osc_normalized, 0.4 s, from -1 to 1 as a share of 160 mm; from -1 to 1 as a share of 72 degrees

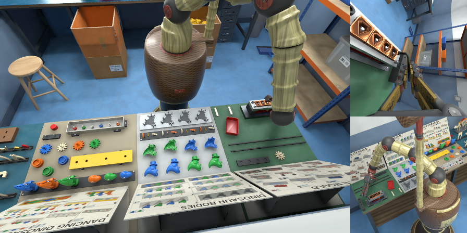R 399 528 113, -57 66 -49, -26 43 87, 6. Base. Camera 877 -134 800, -56 10 -83, 14 99 2

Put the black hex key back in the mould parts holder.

[0.000, -0.001, 0.019, 0.000, 0.000, 0.000, 1.00, 0.000, 0.000, 0.000]
